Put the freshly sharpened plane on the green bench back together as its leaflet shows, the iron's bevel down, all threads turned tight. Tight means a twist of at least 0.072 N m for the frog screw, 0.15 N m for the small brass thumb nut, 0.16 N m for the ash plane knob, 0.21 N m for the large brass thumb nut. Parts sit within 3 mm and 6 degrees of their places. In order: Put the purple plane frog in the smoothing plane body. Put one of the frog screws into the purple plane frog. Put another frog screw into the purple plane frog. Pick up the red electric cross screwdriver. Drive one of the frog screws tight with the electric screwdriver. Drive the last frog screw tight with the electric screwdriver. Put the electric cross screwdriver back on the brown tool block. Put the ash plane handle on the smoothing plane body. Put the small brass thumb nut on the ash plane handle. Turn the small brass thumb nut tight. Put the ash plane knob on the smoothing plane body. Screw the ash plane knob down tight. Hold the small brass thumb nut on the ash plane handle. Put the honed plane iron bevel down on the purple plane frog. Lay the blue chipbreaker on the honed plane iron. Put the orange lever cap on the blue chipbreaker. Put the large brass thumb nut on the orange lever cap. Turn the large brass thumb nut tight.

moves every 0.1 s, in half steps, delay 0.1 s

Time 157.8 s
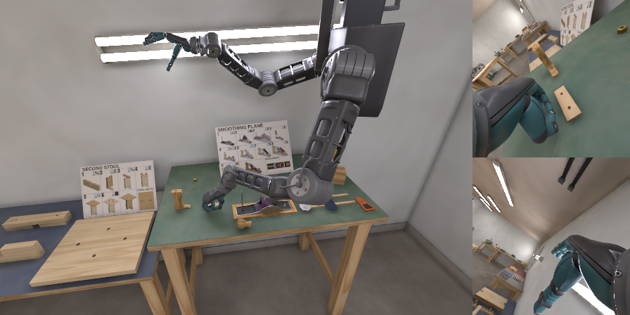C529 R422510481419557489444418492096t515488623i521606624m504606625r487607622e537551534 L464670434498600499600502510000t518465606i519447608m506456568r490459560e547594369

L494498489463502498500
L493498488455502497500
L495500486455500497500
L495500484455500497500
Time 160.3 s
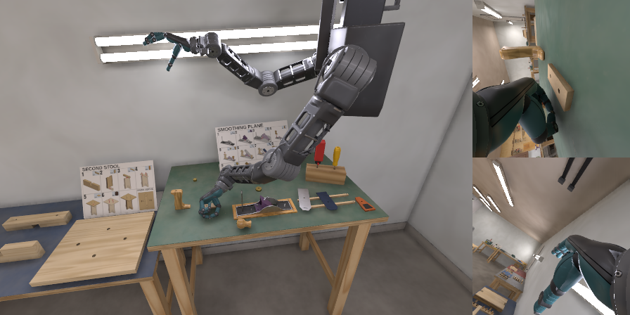C529 R422510481418557489444418492096t515488623i521606624m504606625r487607622e537551534 L461670423504557418600501505000t517465606i519447608m506456568r490459560e533594402

L499504506
L499504506
hold
hold
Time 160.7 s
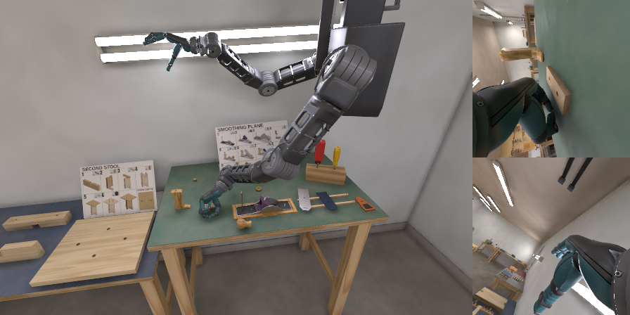C529 R422510481418557489444418492096t515488623i521606624m504606625r487607622e537551534 L461670424504557418600501505000t517465606i519447608m506456568r490459560e533594403

L501502502
hold
hold
Lt501498499i500501499
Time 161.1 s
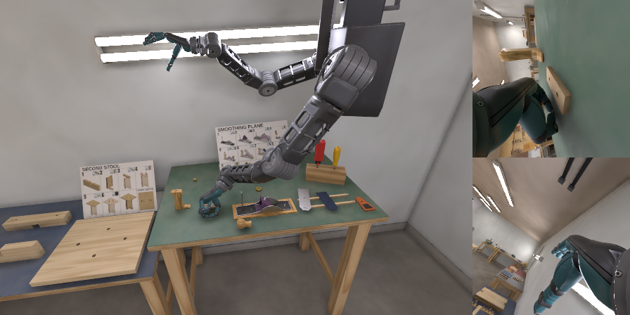C529 R422510481418557489444418492096t515488623i521606624m504606625r487607622e537551534 L461670424504557418600501505000t517465606i519447608m506456568r490459560e533594403

L501500502t501500500i500501500
Lt500502500i500498500
Lt500505500i500496500
L502492499504500499500t500508501i499487499m500500502r500500501
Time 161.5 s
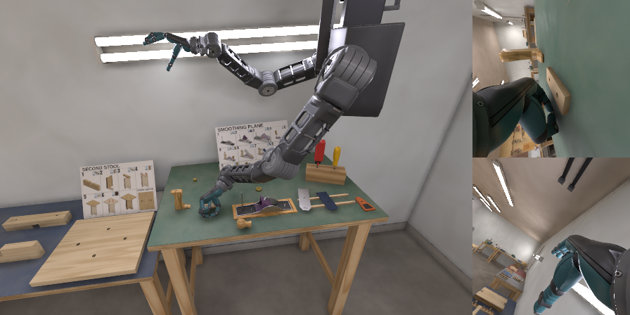C529 R422510481419557489444418492096t515488623i521606624m504606625r487607622e537551534 L461670424504557418600501505001t517467606i519446608m506456568r490459560e533594403

L502484499513500500500t500504500i498487499m500500504r500501503
L503482498531500502500i498493500m500500504r500501504
L505486496550500503500m500500503r500501504
L506490495559500505500i500501501m500500502e526498398
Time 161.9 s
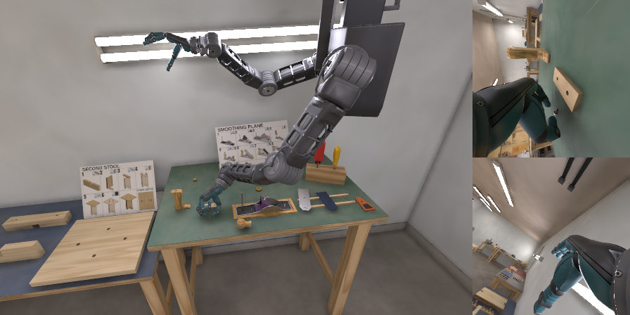C529 R422510481419557489444418492096t515488623i521606624m504606625r487607622e537551534 L462668425503568427600501505012t517472607i517433608m506456572r490460564e534595396

L508492494561500504500i500501500
L506494495562500503500m500500501
L506496495562500503500
L506498495561500504500
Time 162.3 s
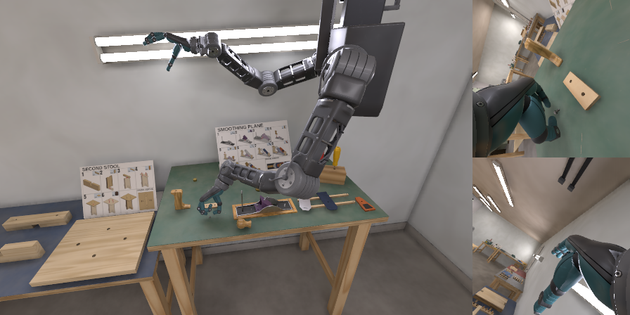C529 R422510481419557489444418492096t515488623i521606624m504606625r487607622e537551534 L463668425501593462600501505011t517472606i517434608m506456574r490460566e540594377

L506498495561500504500
L506498495562500503500
L507500492562500503500
L505502494558500504500e529476446
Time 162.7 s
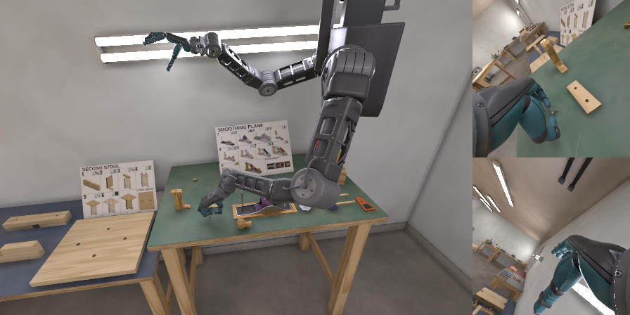C529 R422510481419557489444418492096t515488623i521606624m504606625r487607622e537551534 L464668425499600504600501505011t517472606i517434608m506456574r490460566e548590362

L504502495552500503500
L502500496537500502500
L503500498521500502500
hold
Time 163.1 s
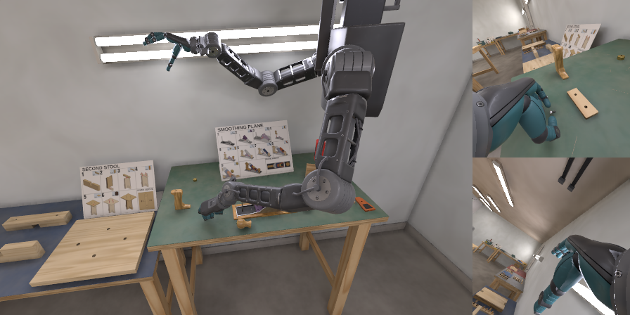C529 R422510481419557489444418492096t515488623i521606624m504606625r487607622e537551534 L465668425497594535600501505011t517472606i517434608m506456574r490460566e553586353

L500502500
hold
hold
hold
L488510497503500500500
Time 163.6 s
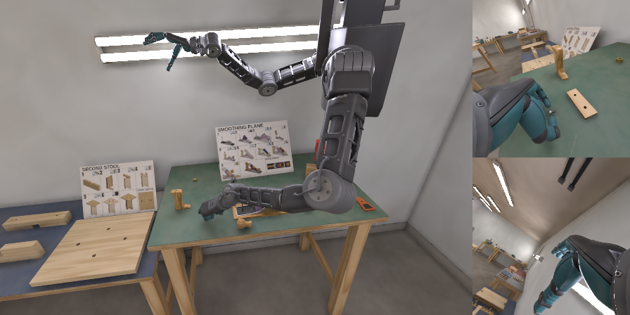C529 R422510481419557489444418492096t515488623i521606624m504606625r487607622e537551534 L465668426497593536600501505011t517472606i517434608m506456574r490460566e553586353

L478520494
L477524492503502500500
L486522495503502500500
L493518498
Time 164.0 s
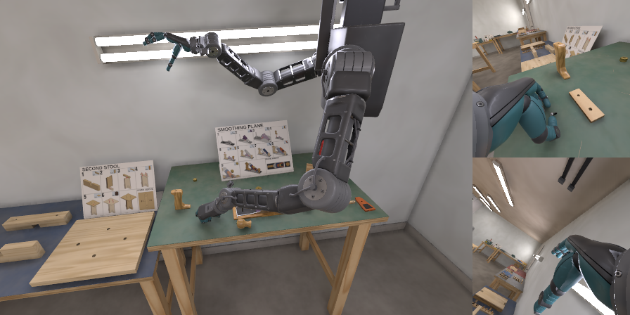C529 R422510481418557489444418492096t515488623i521606624m504606625r487607622e537551534 L461672425497592538600501504011t517472606i517434608m506456574r490460566e551587355

L498512501
L500506500
L502506499
hold
Lt500499501i500501500
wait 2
L504502502t499495500i500505500
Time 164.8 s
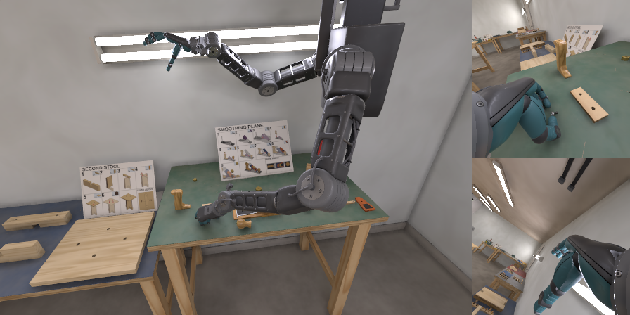C529 R422510481418557489444418492096t515488623i521606624m504606625r487607622e537551534 L461673424497592539600501504011t518472606i518435608m506456574r490460566e550587356

L504498502
L504496502i501505500
Lt500498500i501505500
Lt500498500i500505500
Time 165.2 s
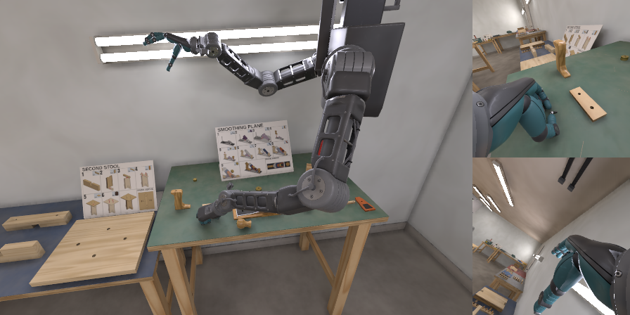C529 R422510481419557489444418492096t515488623i521606624m504606625r487607622e537551534 L461673425497592539600501504004t517467606i518440608m506456574r490460566e550587355

Lt500498500i500505500
Lt500497500i500505500
Lt500497500i500505500
Lt500501499i500501499
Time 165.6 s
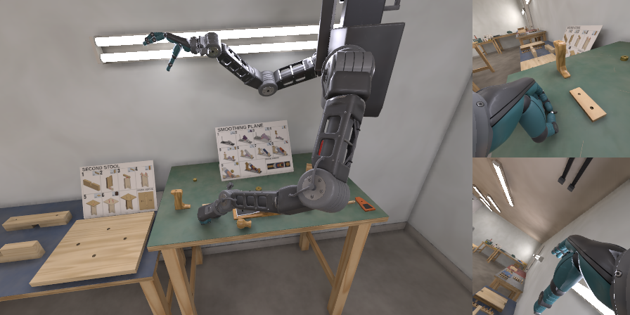C529 R422510481418557489444418492096t515488623i521606624m504606625r487607622e537551534 L461673425497592539600501504000t517465606i519445608m506456574r490460566e550587355

Lt501499499i501502498m500500498r500499498
Lm500500497
Lt500497499i500502499m500500497r500500497
Lm500500497r500500497
